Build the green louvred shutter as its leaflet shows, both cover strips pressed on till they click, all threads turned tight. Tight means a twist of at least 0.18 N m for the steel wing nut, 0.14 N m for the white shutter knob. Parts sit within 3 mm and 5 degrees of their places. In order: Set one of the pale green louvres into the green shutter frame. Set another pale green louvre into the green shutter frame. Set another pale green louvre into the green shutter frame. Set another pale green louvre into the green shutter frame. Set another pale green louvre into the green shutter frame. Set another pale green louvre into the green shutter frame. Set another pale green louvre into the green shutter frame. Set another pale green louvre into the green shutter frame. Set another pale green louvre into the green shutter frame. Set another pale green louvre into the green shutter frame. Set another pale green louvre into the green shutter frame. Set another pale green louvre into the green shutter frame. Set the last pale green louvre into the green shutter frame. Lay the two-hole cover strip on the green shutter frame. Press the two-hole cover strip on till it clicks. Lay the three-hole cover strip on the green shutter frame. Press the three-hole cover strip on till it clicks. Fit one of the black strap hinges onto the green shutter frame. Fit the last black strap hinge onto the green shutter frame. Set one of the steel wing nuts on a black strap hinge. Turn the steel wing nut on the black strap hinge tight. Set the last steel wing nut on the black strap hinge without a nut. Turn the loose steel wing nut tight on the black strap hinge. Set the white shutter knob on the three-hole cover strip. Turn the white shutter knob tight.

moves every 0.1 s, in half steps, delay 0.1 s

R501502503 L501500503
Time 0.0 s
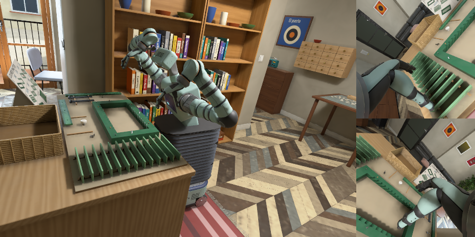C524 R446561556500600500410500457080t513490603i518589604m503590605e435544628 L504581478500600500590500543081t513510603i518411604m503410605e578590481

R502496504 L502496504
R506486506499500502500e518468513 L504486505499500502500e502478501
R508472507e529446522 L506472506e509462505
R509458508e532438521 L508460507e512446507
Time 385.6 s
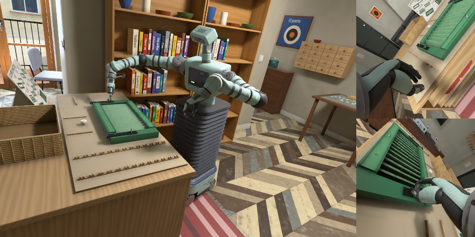C524 R400623601500600500501500400000t527566579i525595601m505534554e434573683 L533597496500600499593500537012t512473604i520449605m506448605e620573522

R472498458i499497501e495488459
R482500479
hold
R496504500
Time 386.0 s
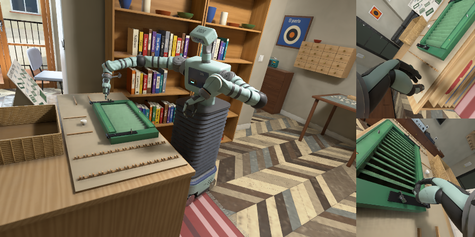C524 R397622595500600500501500400000t527566579i524593601m505534554e434574677 L533597496500600500593500537012t512473604i520449605m506448605e620573522

hold
Rt497499503i493492504m500497506
Rt494485516i493484504m500501510
Rt493473521i495485503m500502512
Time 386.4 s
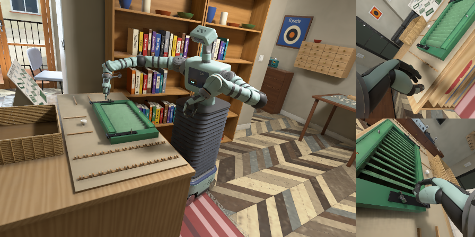C524 R397623595500600500501500400000t525563585i519585605m505532559e434574677 L533597496500600500593500537012t512473604i520449605m506448605e620573522

Rt495474517i499492501m500504512
Rt497476510i500497500m499505512
Rt498480506m499507512
Rm500506511
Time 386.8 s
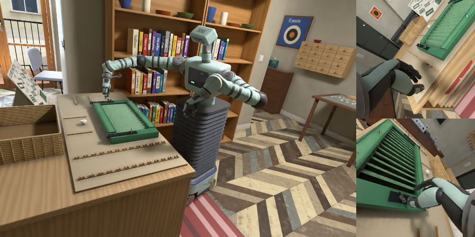C524 R397623595500600500501500400012t520532603i518576606m504538575e434574677 L533597496500600500593500537012t512473604i520449605m506448605e620573522

Rm500504509
Rt499496501m500502507
Rm500502506
Rt500499500m500502506
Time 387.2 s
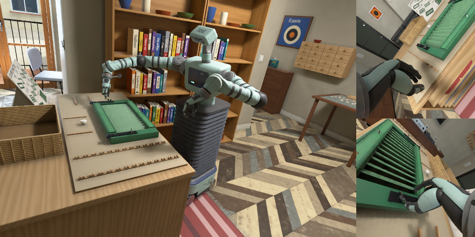C524 R397623595500600500501500400022t519524605i518576606m504542586e434574677 L533597496500600500593500537012t512473604i520449605m506448605e620573522

Rm500502506
Rm500502506
R494504498500502500500m500502506
R497504498500514500500m500502506
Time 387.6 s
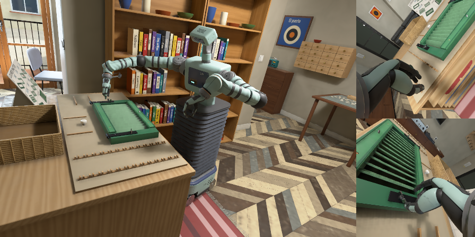C524 R397623595500600500500500400024t519524605i518576606m504545594e434573677 L533597496500600500593500537012t512473604i520449605m506448605e620573522

R501506498500528500500m500503505
R507506497500540500500m500504505
R509506496500546500500m499504505
R508506498500548500500m499504505
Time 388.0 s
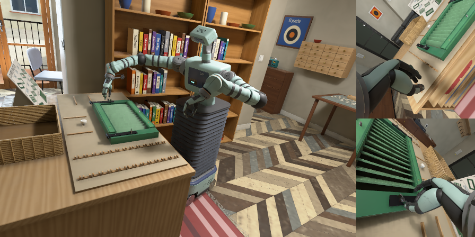C524 R399623595499600500472500404026t519524605i518576606m504549601e434569681 L533597496500600500593500537012t512473604i520449605m506448605e620573522

R508508498500548500500m500504505
R508508495498546499500
R505510496498540499500m500501501
R501520498500526500500
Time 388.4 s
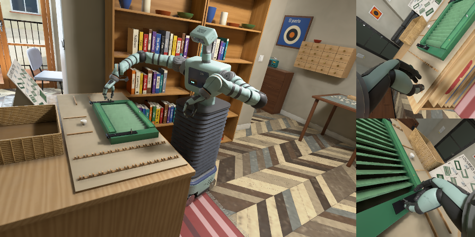C524 R402624594499600500441500419028t519524605i518576606m504553605e434566682 L533597496500600500593500537012t512473604i520449605m506448605e620573522

R497528498
R496520500501502498500
R496510500
hold
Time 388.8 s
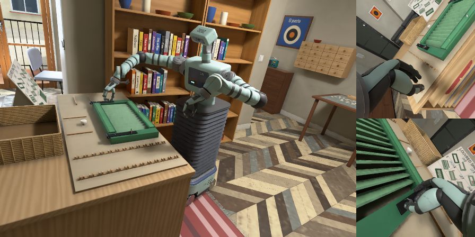C524 R402627594500600500438500422028t519524605i518576606m503553605e434567681 L533597496500600500593500537012t512473604i520449605m506448605e620573522

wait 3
R496504500
hold
hold
R498504499t500510500m500494500
Rt500512499
R496504500
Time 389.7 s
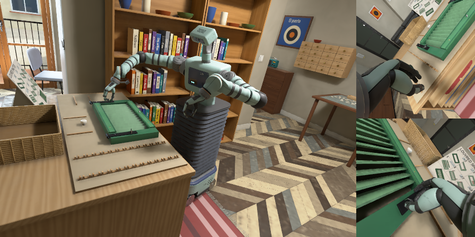C524 R402627594499600500438500422020t519530605i518576606m503549605e434567681 L533597496500600500593500537012t512473604i520449605m506448605e620573522

Rt500508498m500496500
Rt500511497m500495499
Rt500514495m500494499
Rt499516493m501494498
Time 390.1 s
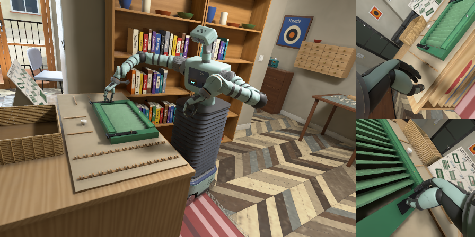C524 R402627594500600500438500422014t520535604i518576606m503546606e434567681 L533597496500600500593500537012t512473604i520449605m506448605e620573522

Rt498514493m501495498
Rt497512493m501497497
hold
hold
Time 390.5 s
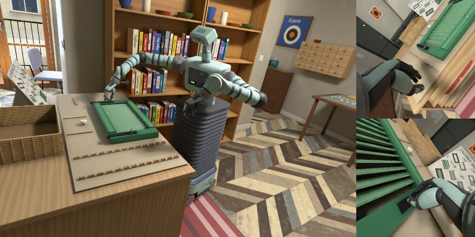C524 R402628595499600501438500422011t521537602i518576606m504546605e434567681 L533597496500600500593500536012t512473604i520449605m506448605e620573522

hold
R496502495498532499500
R496502495498566499500
R496502495500576500500t498497502m499500501
R496502495500576500500t496496503
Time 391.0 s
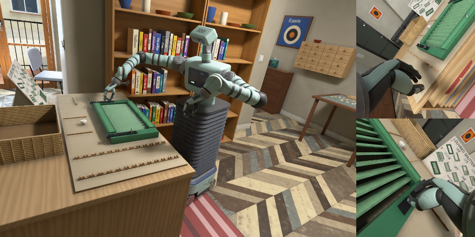C524 R402628595500600501416500445011t520537602i518576606m504547605e434567677 L533597496500600499593500537012t512473604i520449605m506448605e620573522

R495502497499578502500t495495503m499500502e500486443
R494504498499578502500t495498502
R494504498500576500500t497502500m501498499
R496506500503576499500t500506498m501496497
